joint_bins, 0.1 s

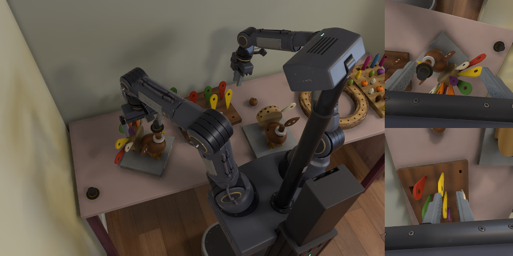R joints -14 35 2 84 -15 66 -65, 508 -101 214, -3 12 -99, -100 4 3, 24. L joints 80 -8 58 95 -12 82 -20, 344 381 340, 0 0 -100, 0 100 0, 110. Torso joints 526. Base. Camera -413 538 1318, 55 -25 -79, -42 -91 0

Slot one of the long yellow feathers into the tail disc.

123 137 126 122 123 130 133 55 128 128 128 128 128 128 128 255 128 128 128 128
